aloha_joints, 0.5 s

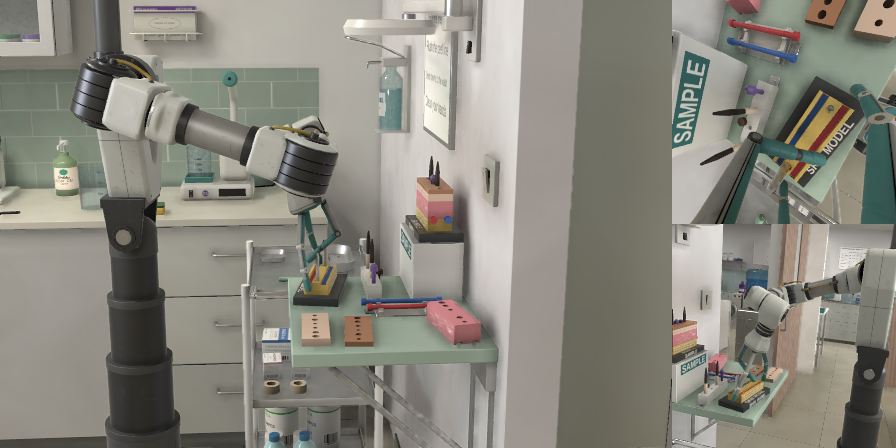R joints 72 12 -90 111 -133 98 100, 431 85 63, 43 -4 -90, -90 6 -43, 171, tips 0 53 154, 97 56 194, -97 55 193. Torso joints 475. Base. Camera 518 -1808 611, -5 97 -23, 100 5 0
[1.264, 0.211, -1.573, 1.937, -2.318, 1.713, 1.745, 0.98, 0.000, 0.053, 0.154, 0.097, 0.056, 0.194, -0.097, 0.055, 0.193, 0.475, 0.000, 0.000, 0.000]

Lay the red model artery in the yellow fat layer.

[1.342, 0.289, -1.504, 1.889, -2.205, 1.647, 1.520, 0.98, 0.000, 0.053, 0.154, 0.097, 0.056, 0.194, -0.097, 0.055, 0.193, 0.475, 0.000, 0.000, 0.000]
